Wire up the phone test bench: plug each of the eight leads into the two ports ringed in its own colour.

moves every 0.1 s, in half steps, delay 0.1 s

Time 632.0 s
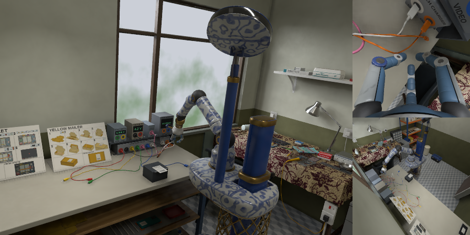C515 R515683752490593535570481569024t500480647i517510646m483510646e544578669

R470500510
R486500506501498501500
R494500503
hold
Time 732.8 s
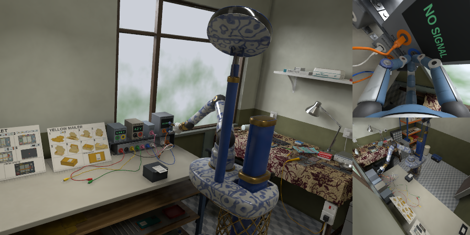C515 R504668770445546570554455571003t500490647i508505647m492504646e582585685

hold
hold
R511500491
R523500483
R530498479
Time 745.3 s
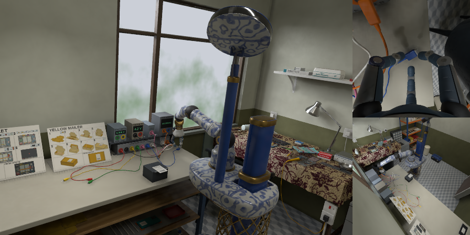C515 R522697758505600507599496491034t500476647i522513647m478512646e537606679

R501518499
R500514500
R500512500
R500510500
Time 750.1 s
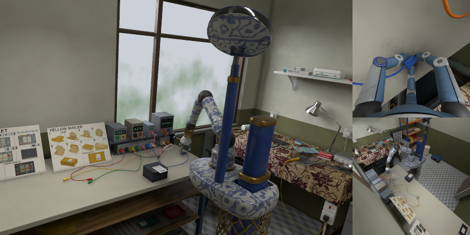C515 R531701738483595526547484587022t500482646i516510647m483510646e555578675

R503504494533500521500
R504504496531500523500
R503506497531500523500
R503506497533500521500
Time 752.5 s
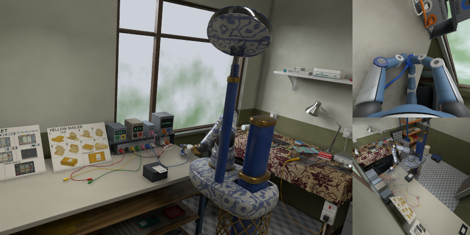C515 R532700737451545575560455566013t500483646i507504642m485510646e605603690

R500488500t500510496m510489494
R500484500t500510495i497499498
R500480500m510488493
R500476500
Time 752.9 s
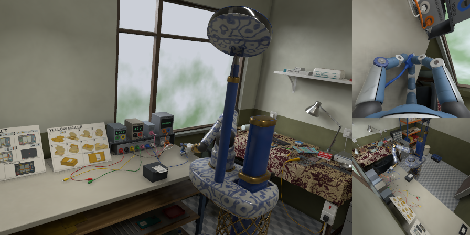C515 R532698737451545575560455566013t500483646i507504642m485510646e605601689

R500476500t500510495i497498498
R500480500t500511495m511487492
R500488500i496498498
Rm512487492
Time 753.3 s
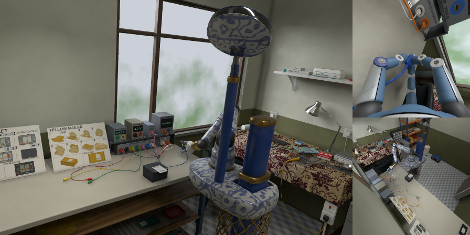C515 R532693737451545575560455566013t500483646i507504642m485509646e605597688

hold
Rt500512494m512486491
R499498501t500513494i496498498m513486491
R496488510
R489476520497498500500m513485491
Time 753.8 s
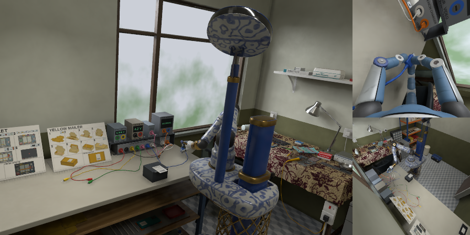C515 R531693737451545575560455566012t500483646i506504642m485509646e605596687

R480460534497496500500
R475448545497494497500
R469440554496492496500
R466434557496492499500
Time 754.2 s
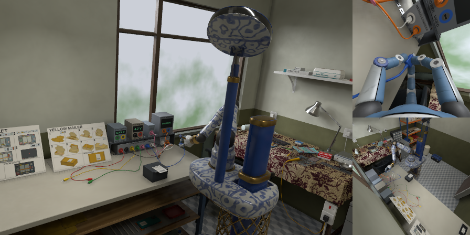C515 R527683745449548572557456569012t500483646i506504642m484509646e603589685

R462434558496492499500
R459434558496492499500
R456440555496492499500t499514493i497499499m514485490
R453450550497494497500
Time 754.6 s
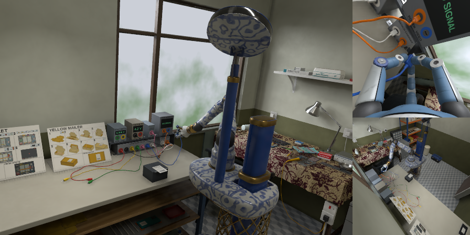C515 R518670758446551567552458574012t500483646i506504642m484509646e598581682

R453478538499496499500
R458504526499496499500
R469518514
R477520506
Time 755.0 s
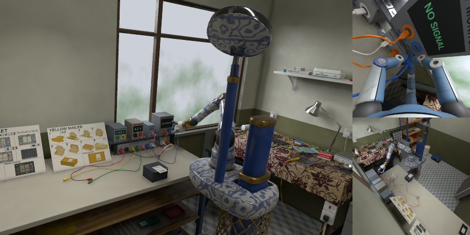C515 R509666765444553564549458577012t500483646i506504642m484509646e590581683

R487514501
R497506500t499514493i499499499m513484490
hold
hold
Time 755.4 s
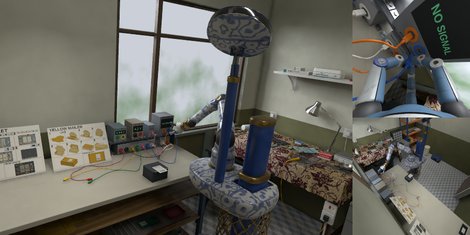C515 R506669765444553564549458577012t500483646i506504642m484509646e587583684

hold
R497498506501500501500
R493496513504500501500
R493496516504500501500t499514493
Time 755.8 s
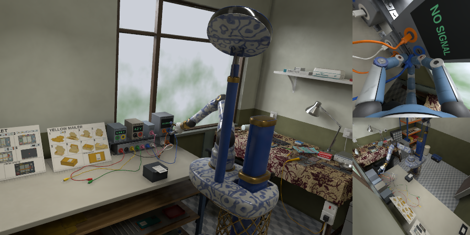C515 R506669766444552564549458576012t500483646i506504642m484509646e587583685

R494498511504500501500t499514493i499500500
R497498506
hold
Rt499514493i500500501
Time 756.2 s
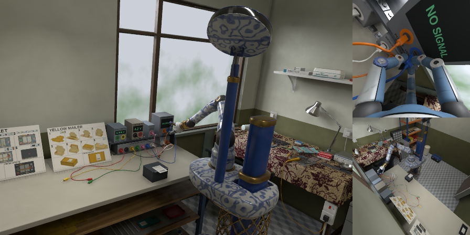C515 R505668768444550566550456575012t500483646i506504642m484509646e587585686

R500500500
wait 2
R499498501499502499500
R497498503499502496500
R497498503497502494500
R496498504496502493500
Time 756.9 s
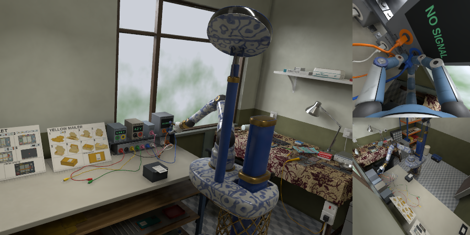C515 R505668769445551566550456575013t500483646i507504643m484509646e585584685

R494498506497502494500
R494498506
R496498504
R497498506t499514493i500499499
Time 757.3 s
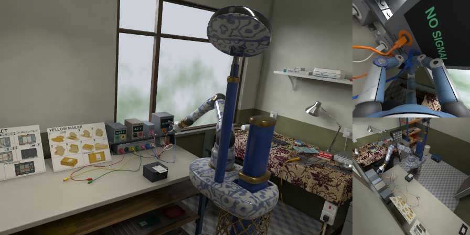C515 R504668769447554566549456575013t500483646i507504643m484509646e580582684

R496500507t499513493m512485490
Rt499514493
Rt499514493i501500500
Rt499514493m513486491
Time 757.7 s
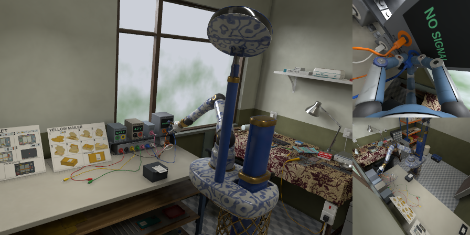C515 R503668770447554565549456575013t500483646i506504642m484508645e580583684

hold
Rt499513494i493496495m513488492
Rt499519490i488493492m520484486
R497498506t499528482i481489485m531477474
Rt499534476i475486478m537475465
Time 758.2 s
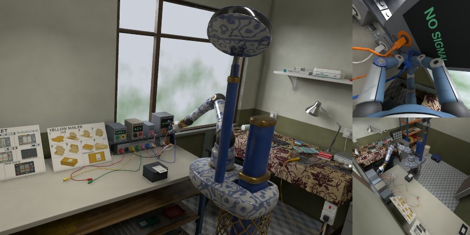C515 R503668770447554565549456575012t500483646i506503641m484508645e580583684

R496502507t499534475m537475464
Rt499533476
R494504508t499533476
Rt499533477
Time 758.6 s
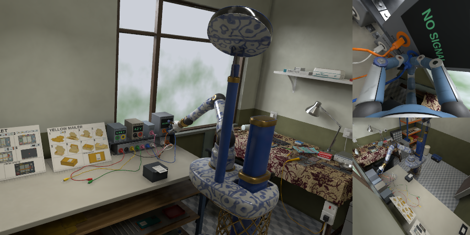C515 R503667770447554566549456575010t500484645i504503640m485509645e580583684

R493506510t499533477i477487479
Rt499533477
Rt499533477m537474464
Rt499533477i478487480
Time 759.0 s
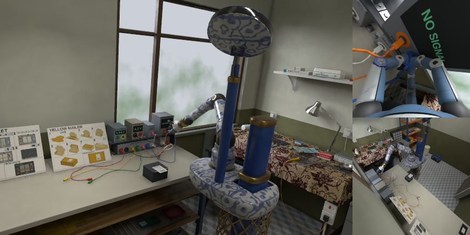C515 R503667771447554566549456575009t500484645i504503640m485508645e579583684

Rt499533477
Rt498533477
Rt498533476
Rt498533476
R493504510t498533476
R492506511501500501500t498533477
R490506513506500503500t498532477i478487481
R490506513507500504500t498533477m536474465
R489506514506500506500t500531479i475485475m538479467
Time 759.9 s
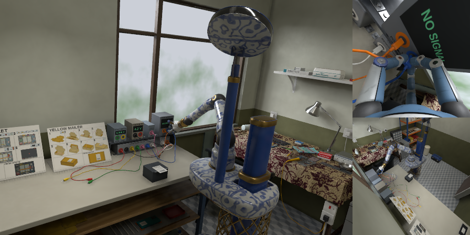C515 R503667771447553567549455575009t500484645i504502640m484508645e580584685

R489506514504500504500
R489508514
hold
hold
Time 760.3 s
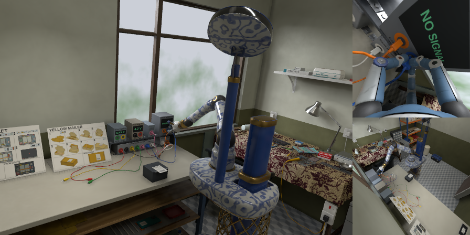C515 R502667771446549568551454573007t500485644i502501638m485509645e581586686

hold
hold
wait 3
R493504510
hold
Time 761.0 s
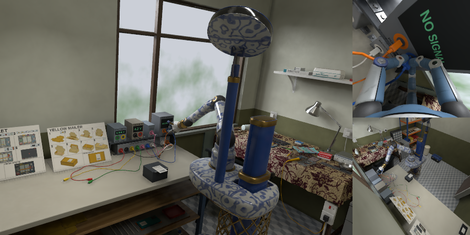C515 R502667772446549568551454573007t500485644i501501638m486510645e581586686

R492504511
hold
hold
R492504511i478486478
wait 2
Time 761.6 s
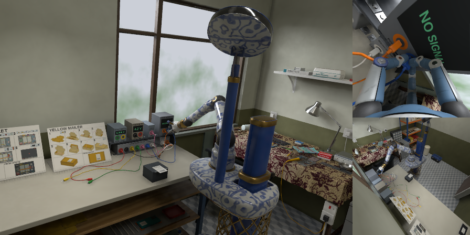C515 R501667772446549568551455573007t500485644i501501638m486510645e581586686

hold
R497506506t500528482i481488482m533478471
R500506500t500515492i494496496m520486487
Rt500499500i512506506m501496499
R499504501t500493502i518510508m494500502
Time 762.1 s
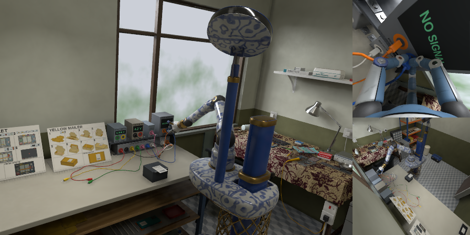C515 R502667772446549568551454573008t500484645i502502638m487511645e581586686

R500498500t500492502i521511509m493500502
R503492497t500493502i513507505m492500502
R504482496t500495502i513507505m496500501
R506478492t500502500i506504504m502498500
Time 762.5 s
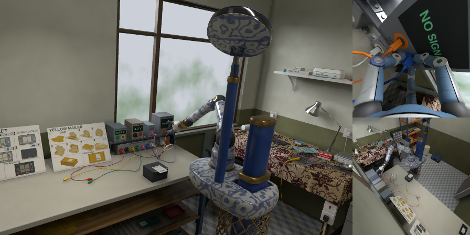C515 R502666771446549568551454573026t500476647i514508644m479511647e581585686

R507478487i501501501m504498498
R507480479t500509496i491495496m511494495
R506480463501500501500t500514494i483490491m517491491
R501478448500502503500t500515493i482489489m518490490
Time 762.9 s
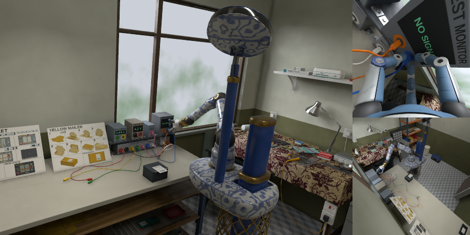C515 R504662767446549568551454573016t500482645i513507644m486507644e583581683

R496484442501504504500t500496502i505503503m495503503
R487496448503504506500t500491505i511507507m490507507
R480512469504502507500i510507506m491507506
R479520493507500507500
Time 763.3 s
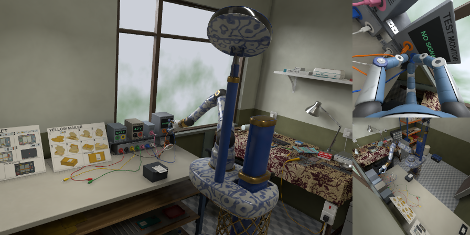C515 R502660756445546570554455571016t500482646i513507645m486508645e583574679

R482522507506500506500
R486518511504500504500
R493510507503500503500
R499504501
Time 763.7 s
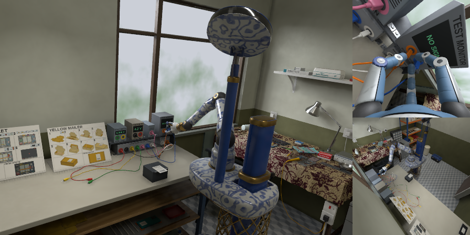C515 R499663757444541572556454569022t500481647i516509646m484509647e582580683

hold
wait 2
Rt500496500i504502500m496502500
hold
Rt500497500i503502500
